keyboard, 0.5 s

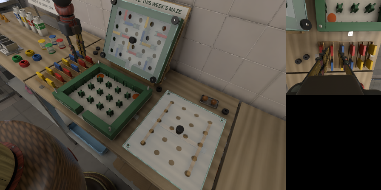R -335 489 712, 0 100 -3, -54 -3 -84, 33. Base. Camera 1453, 4 76 65, 100 -5 0

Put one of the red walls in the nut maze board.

> a1 f16 w4 e1 x1
